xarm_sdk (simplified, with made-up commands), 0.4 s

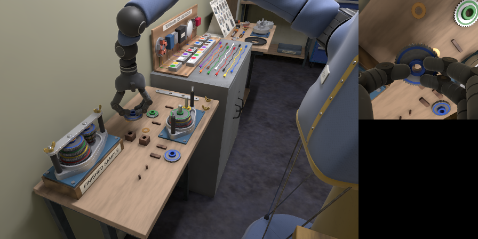R 800 -48 100, 2 0 -100, -84 -54 -1, 16, tips 0 -24 159, 15 17 160, -15 14 160. Base. Camera 468 725 656, 15 -80 -58, -98 -19 0
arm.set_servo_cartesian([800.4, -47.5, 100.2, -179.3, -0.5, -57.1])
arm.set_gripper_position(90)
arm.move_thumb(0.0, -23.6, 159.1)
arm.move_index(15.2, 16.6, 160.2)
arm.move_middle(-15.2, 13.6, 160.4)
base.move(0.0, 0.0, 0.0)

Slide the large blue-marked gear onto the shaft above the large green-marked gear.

arm.set_servo_cartesian([709.6, -77.1, 136.0, -179.6, -0.3, -64.6])
arm.set_gripper_position(10)
arm.move_thumb(0.0, -4.9, 147.8)
arm.move_index(15.2, 0.5, 151.1)
arm.move_middle(-15.2, -1.5, 151.4)
